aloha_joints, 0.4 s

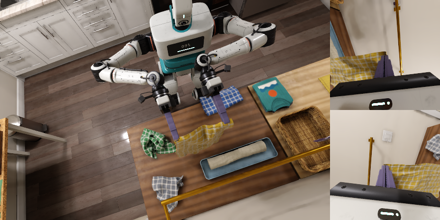R joints 120 44 -95 106 46 -61 -19, 654 -160 1276, 97 11 -23, -23 -3 -97, 2. L joints 120 17 -93 97 43 -87 -3, 631 47 1276, 97 11 -23, 23 2 97, 2. Torso joints 341. Base. Camera 798 -134 1976, -36 -6 -93, 20 97 -14
[2.099, 0.290, -1.630, 1.694, 0.748, -1.521, -0.049, 0.01, 2.091, 0.771, -1.661, 1.858, 0.800, -1.060, -0.324, 0.01, 0.341, 0.000, 0.000, 0.000]

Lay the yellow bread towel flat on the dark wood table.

[2.073, 0.296, -1.592, 1.737, 0.849, -1.577, -0.048, 0.02, 2.094, 0.795, -1.659, 1.910, 0.918, -1.121, -0.364, 0.02, 0.341, 0.000, 0.000, 0.000]
